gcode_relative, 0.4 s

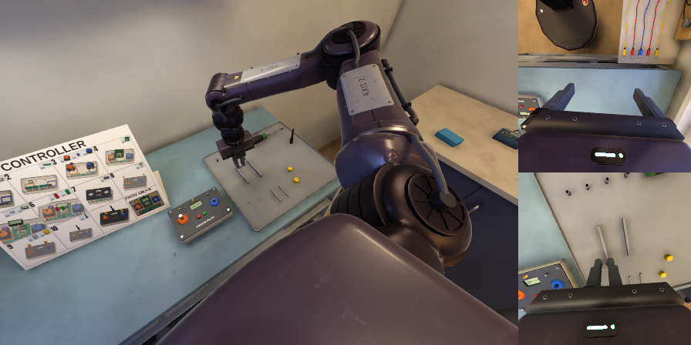R 490 -351 96, -3 -8 -100, -34 -94 8, 12. L 338 279 233, 0 0 -100, 24 97 0, 110. Base. Head -46 52. Camera 108 -54 651, 43 -45 -78, -72 -70 0

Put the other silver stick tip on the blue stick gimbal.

T1 G91 G1 X-14.8 Y91.1 Z0.8 A2.5 B8.6 C42.6 S0.0
T2 G91 G1 X0.1 Y0.4 Z-0.2
